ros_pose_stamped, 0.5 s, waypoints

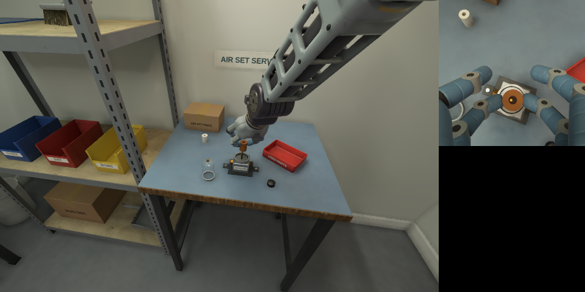R 856 212 128, 54 21 -81, 36 -93 0, 42, tips 19 -29 146, 18 29 146, -18 19 146, -18 -18 145. Camera 325 204 505, 78 13 -61, 16 -99 0
pose: {position: {x: 0.8560, y: 0.2122, z: 0.1283}, orientation: {x: -0.936, y: -0.176, z: -0.301, w: 0.056}}
gripper: {position: 0.0419}
thumb: {thumb_x: 0.0189, thumb_y: -0.0291, thumb_z: 0.1462}
index: {index_x: 0.0184, index_y: 0.0288, index_z: 0.1462}
middle: {middle_x: -0.0184, middle_y: 0.0186, middle_z: 0.1459}
ring: {ring_x: -0.0184, ring_y: -0.0176, ring_z: 0.1454}

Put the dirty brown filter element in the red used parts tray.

pose: {position: {x: 0.8930, y: 0.1235, z: 0.1545}, orientation: {x: -0.947, y: -0.100, z: -0.305, w: 0.033}}
gripper: {position: 0.0420}
thumb: {thumb_x: 0.0189, thumb_y: -0.0299, thumb_z: 0.1460}
index: {index_x: 0.0184, index_y: 0.0286, index_z: 0.1462}
middle: {middle_x: -0.0184, middle_y: 0.0120, middle_z: 0.1439}
ring: {ring_x: -0.0184, ring_y: -0.0104, ring_z: 0.1432}
